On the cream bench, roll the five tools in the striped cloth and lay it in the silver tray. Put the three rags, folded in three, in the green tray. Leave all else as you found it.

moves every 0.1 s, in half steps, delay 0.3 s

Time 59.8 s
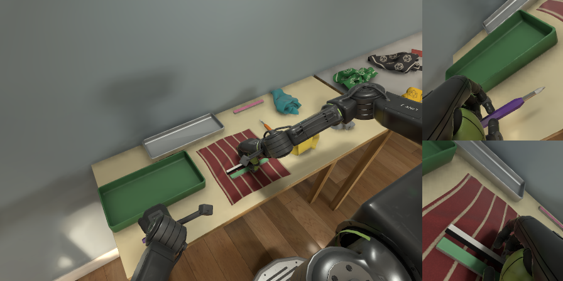C548 R532685387500600501447500585018t517524607i517569608m506544572r490541563l479538556e615621396 L470673321500600500554500416001t517465606i518443609m506456565r490458557l478459552e476600228

R503490499
R502478501499502502500l501501501
R504464501
R504452501498502499500
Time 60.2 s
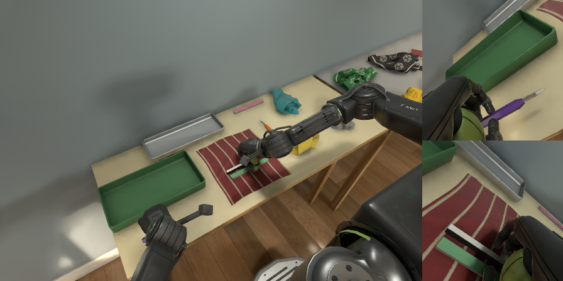C548 R532685387500600501447500585017t517525606i517569608m506544574r490540565l478538558e615621396 L470673321500600500554500416001t517466606i519443608m506456565r490458557l478459552e476600228

R503450503500502500500
R505454510e502472507
R508462521e510472509
R509468537501502503500
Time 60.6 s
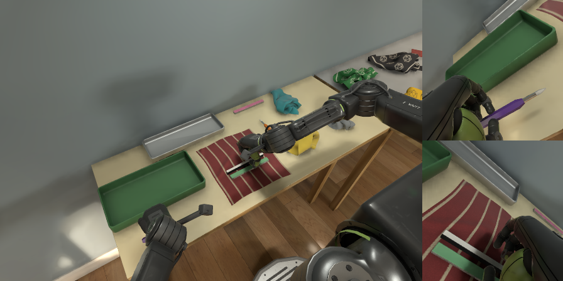C548 R532678387500600500448500585017t517525606i517569608m506544574r490540566l479539559e615618397 L470673321500600500554500416001t517466606i519443608m506456565r490458557l478459552e476600228

R513474550503502503500
R516474564505500504500
R516478574507500504500
R518482581507500504500
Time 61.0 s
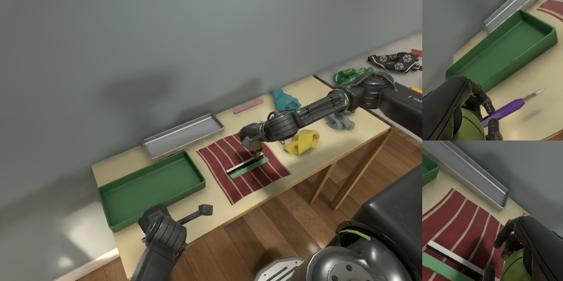C548 R532671391499600501449499586017t517525606i517569608m506544574r490540566l479539559e618613399 L470673321500600500554500416001t517466606i519443608m506456565r490458557l478459552e476600228

R519484586507500504500e539486508
R520486588509500505500e536484507
R520490584509500505500e528490505
R519494579506500506500e522498503
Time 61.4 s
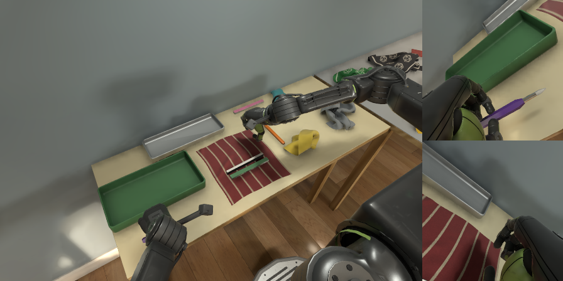C548 R535666406497600505449494586017t517525606i517569608m506544574r490540566l479539559e626610401 L470673321500600500554500416001t517466606i519443608m506456565r490458557l478459552e476600228

R518498577506500506500e518502502
R518502575507500504500e515506500
R521508574507500504500e513508500
R523514574506500506500e513508500
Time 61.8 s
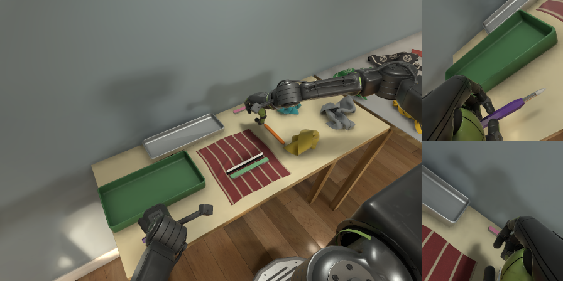C548 R539664425494599510449488585017t517525606i517569608m506544574r490540566l479539559e632608402 L470673321500600500554500416001t517466606i519443608m506456565r490458557l478459552e476599228

R521518574508502507500e509508499
R518522571509502505500e499514497
R513526565507500504500
R507530559
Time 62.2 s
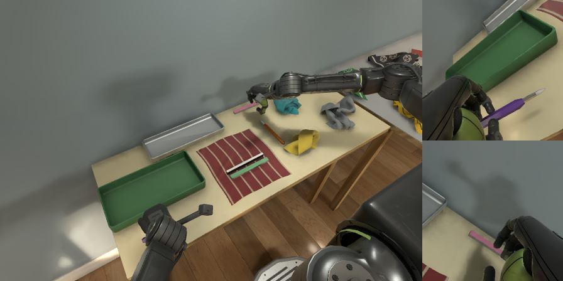C548 R543666444490598515449482584017t517525606i517569608m506544574r490540566l479539559e636609402 L470673321500600500554500416001t517466606i519443608m506456565r490458557l478459552e476600228

R501532549
R496534534
R495532523
R495526515
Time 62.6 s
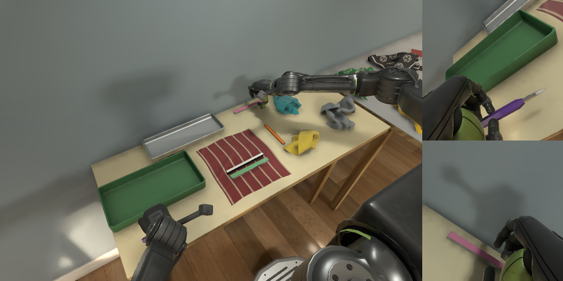C548 R545672459488597520450477584017t517525606i517569608m506544574r490540566l479539559e634612402 L470673321500600500554500416001t517466606i519443608m506456565r490458557l478459552e476600228

R498516508502500501500
R501506503
hold
hold
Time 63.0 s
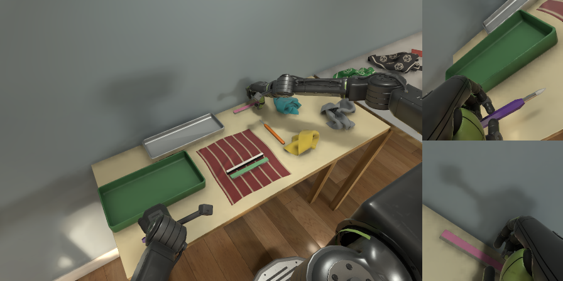C548 R544679465488597520450477584017t517525606i517569608m506544574r490540566l479539559e628616400 L470673321500600500554500416001t517466606i519443608m506456565r490458557l478459552e476600228

hold
Rt498489503i498511503
R503498497498500499500t499485511i498520515
R503496497496500499500t499480516i498523516
R503496497496500499500t501485513i500514511
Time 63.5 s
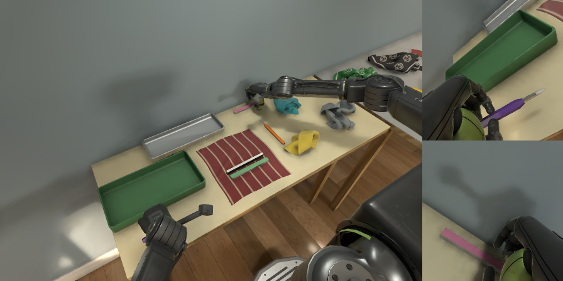C548 R544680466487597520450476583017t517525606i517569608m506544574r490540566l479539559e627617400 L470673321500600500554500416001t517466606i519443608m506456565r490458557l478459552e476600228

R504496495495500496500t500490507
R504496495493500496500
R502496494493500496500t499498501
R504496495493500496500 Lt501497499i501506496
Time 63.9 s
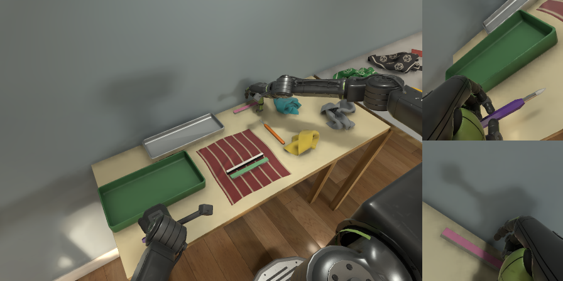C548 R544680465488598518450478584050t516504622i515594624m506544574r490540566l479539559e627617400 L470673321500600500554500416001t517466606i519443608m506456565r490458557l478459552e476600228

R504496495492500498500
R504496495494500498500
R504496495495500496500
R504496495493500496500
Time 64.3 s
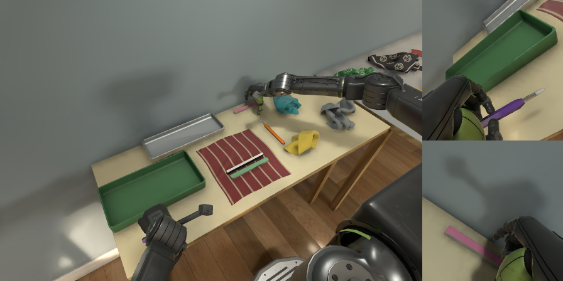C548 R544680464491599514450484585054t515500625i515594625m506544574r490540566l479539559e626615400 L470673321500600500554500416001t517466606i519443608m506456565r490458557l478459552e476600228

R504496495493498496500e489488501
R504496495493498496500
R504496495494500498500
R503496497494500498500
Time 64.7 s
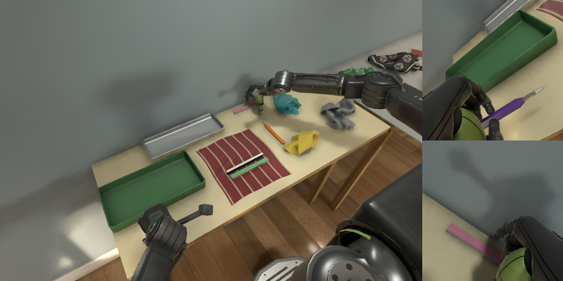C548 R545679463494599509449490586055t515499625i515594625m506544574r490540566l479539559e624615400 L470673321500600500554500416001t518466607i519444608m506456565r490458557l478459552e476600228

R504496499
R503498499498500499500
R503498497
hold
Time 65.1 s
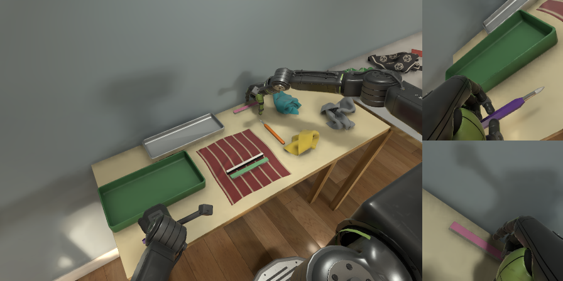C548 R545679462497600504449495586055t515499625i515594625m506544574r490540566l479539559e623613400 L470673321500600500554500416001t518466607i519444608m506456565r490458557l478459552e476600228

hold
hold
R502500501
R502502501499500497500
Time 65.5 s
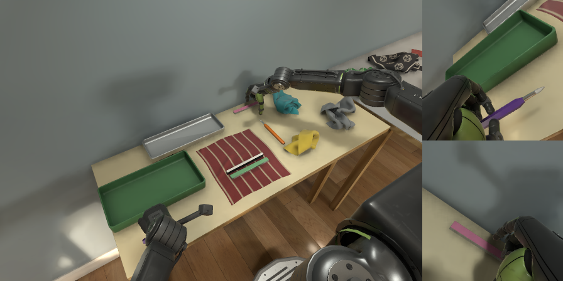C548 R545679462497600503449496586055t515499625i515594625m506544574r490540566l479539559e623613400 L470673321500600500554500416001t518466607i519444608m506456565r490458557l478459552e476600228

R500502500497500497500
R500502500
R500504500498500499500
R502504501498500499500
R502504501499500497500
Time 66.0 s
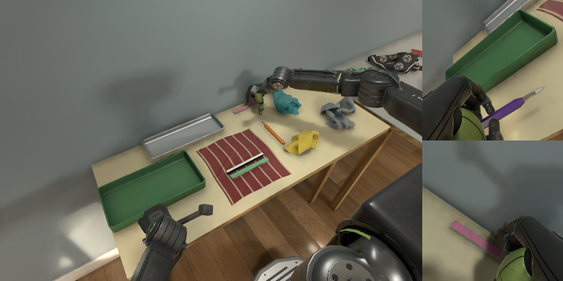C548 R545679462499600502449498586055t515499625i515594625m506544574r490540566l479539559e621613400 L470673321500600500554500416001t518466607i519444608m506456565r490458557l478459552e476600228

R503504499
R501504498498500499500
R503504499
R503502499
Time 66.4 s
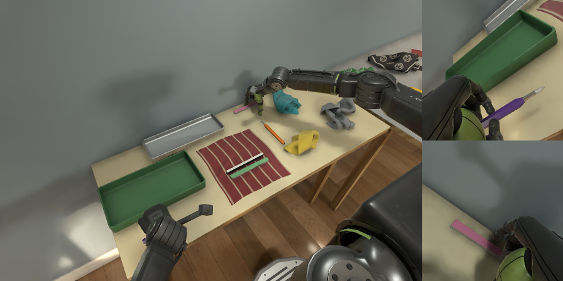C548 R545681463500600501449499586055t515499625i515594625m506544574r490540566l479539559e619614399 L470673321500600500554500416001t518466607i519444608m506456565r490458557l478459552e476600228

R504502501
R502504501
R503504499 Lt499496498i501505497
R503504499
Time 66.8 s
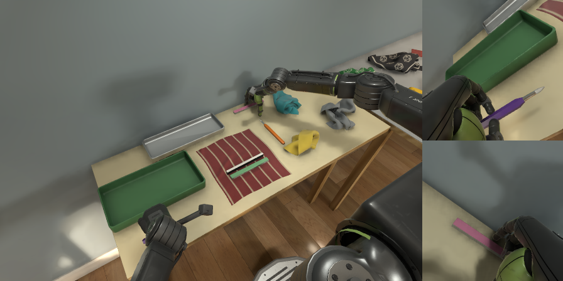C548 R545682462501600500449500586055t515499625i515594625m506544574r490540566l479539559e618614399 L470673321500600500554500416001t518466607i519444608m506456565r490458557l478459552e476600228

R503504499
R503498499
hold
hold
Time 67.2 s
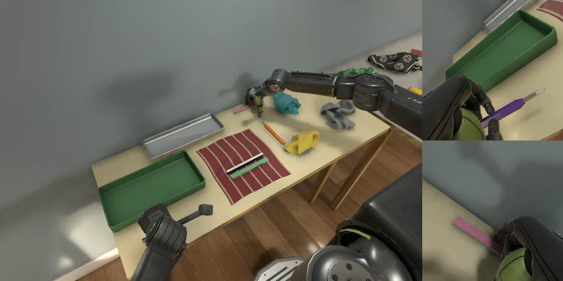C548 R545683463501600500449500586055t515499625i515594625m506544574r490540566l479539559e618615398 L470673321500600500554500416001t517466607i519443608m506456565r490458557l478459552e476600228

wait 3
Ri500499500
R503496497t500506498i500491493
R504496495t500510491i500488488
R506496494t500511487i500493492
R506496494t500503494i500497493
R506496494t500503494
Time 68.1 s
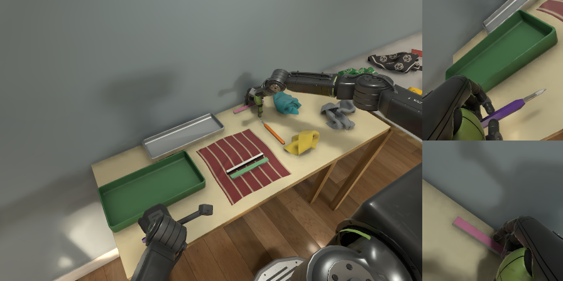C548 R545683462500600500449500586054t515499625i515593625m506544574r490540566l479539559e618615398 L470673321500600500554500416002t517466607i519443608m506456565r490458557l478459552e476600228

R506498494t500504498i500496497m500500499
R506498494t499502497i500500499m499500500
R506498494t500500498
R506498494
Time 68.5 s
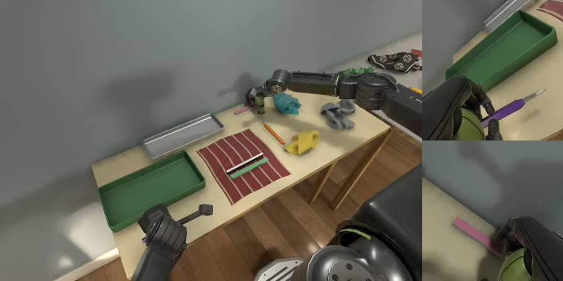C548 R546683461500600500449500586037t515510615i515581613m506544574r490540566l479539559e620615399 L470673321500600500554500416002t517466607i519443608m506456565r490458557l478459552e476600228

R507498492
R507496492m501500500
R506496494
hold
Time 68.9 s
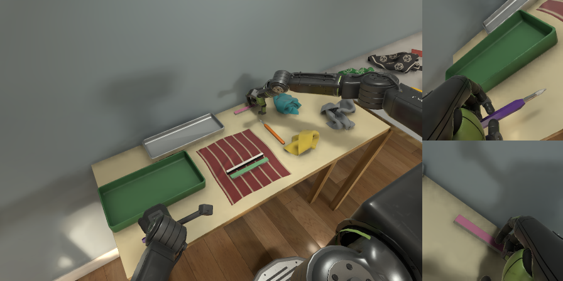C548 R547683460500600500449500586035t515512611i515581612m506544574r490540566l479539559e622615400 L470673321500600500554500416002t517466607i519443608m506456565r490458557l478459552e476600228

hold
hold
hold
R500498500
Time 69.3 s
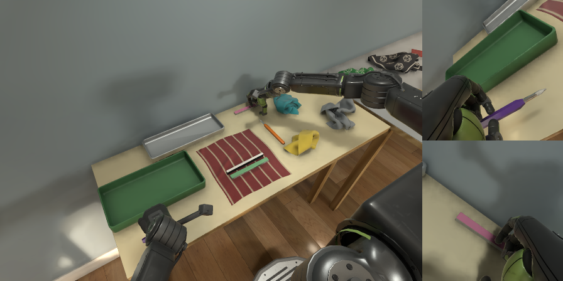C548 R547683459500600500449500586035t515512611i515581612m506544574r490540566l479539559e624614400 L470673321500600500554500416002t517466607i519443608m506456565r490458557l478459552e476600228

R497500501
R497500503501500503500
R498498506
hold
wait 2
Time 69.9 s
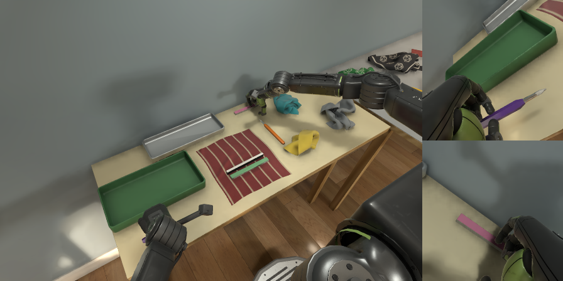C548 R546683459500600500449500586035t515512611i515581612m506544574r490540566l479539559e623615400 L470673321500600500554500416002t517466607i519443608m506456565r490458557l478459552e476600228

R503498499
R503500499
hold
R503500499
R503500499
hold
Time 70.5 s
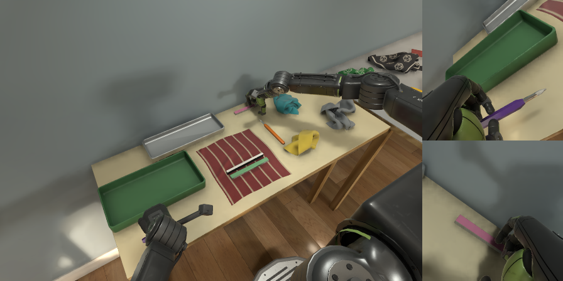C548 R546683460500600500449499586035t515512611i515581612m506544574r490540566l479539559e623615400 L470673321500600500554500416002t517466607i519443608m506456565r490458557l478459552e476600228

R502500501
hold
R503500499
hold
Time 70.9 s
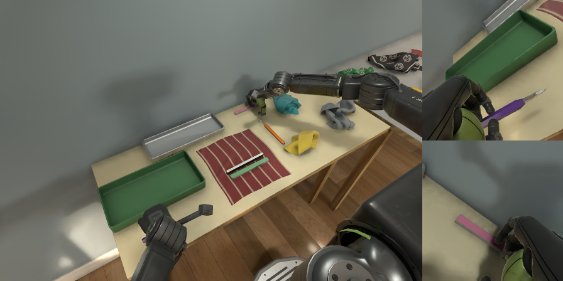C548 R546684460500600500449499586035t515512611i515581612m506544574r490540566l479539559e623615399 L470673321500600500554500416002t517466607i519443608m506456565r490458557l478459552e476600228

hold
hold
hold
R503500499
hold
hold
R503500499
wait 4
R503500497
R506500495
R507500492
R507500492
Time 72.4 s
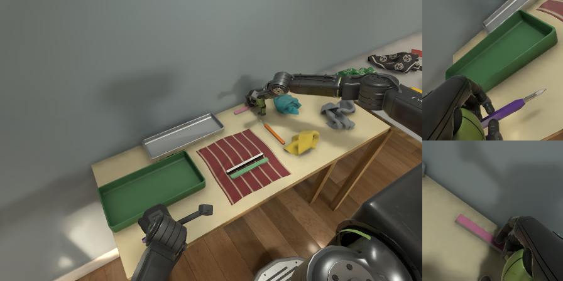C548 R546684460499600501449499586035t515512611i515581612m506544574r490540566l479539559e622616399 L470673321500600500554500416002t517466607i519443608m506456565r490458557l478459552e476599228

R509500492
R509500492
R507500492
R507500492
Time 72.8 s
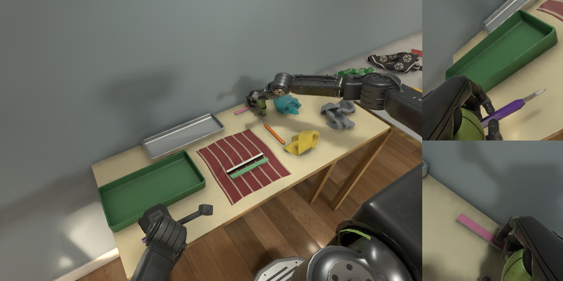C548 R547684459499600501449499586035t515512611i515582612m506544574r490540566l479539559e624615400 L470673321500600500554500416002t517466607i519443608m506456565r490458557l478459552e476599228

R507500492
R509500492
R507500492
R507498492
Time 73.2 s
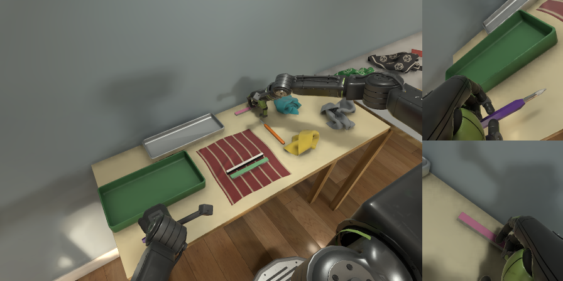C548 R548684457499600500449499586035t515512611i515582612m506544574r490540566l479539559e626615400 L470673321500600500554500416002t517466607i519443608m506456565r490458557l478459552e476599228

R507498492i499500500
R506498494
R506498494i500499500
Ri501500500
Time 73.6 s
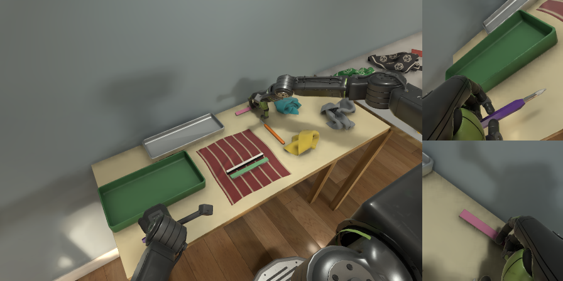C548 R549685455499600500449499586035t515512611i515581612m506544574r490540566l479539559e628615400 L470673321500600500554500416002t517466607i519443608m506456565r490458557l478459552e476600228

hold
hold
R500496500t501511496i501489496
R500494500502500501500t501512496
